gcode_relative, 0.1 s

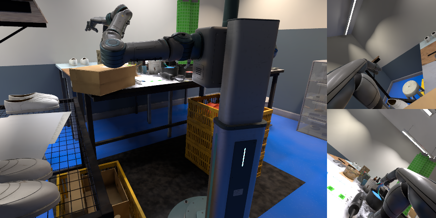R 529 38 949, 68 24 -70, 65 24 72, 79, tips 15 0 122, 24 94 122, 6 95 123, -8 31 78, -18 32 70. L 446 579 1103, 35 46 -81, -50 -64 -58, 93, tips 14 9 122, 24 -103 119, 6 -105 123, -9 -31 79, -18 -32 70. Camera -800 504 1083, 92 -23 -32, -24 -97 1

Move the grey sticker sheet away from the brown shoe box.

M2
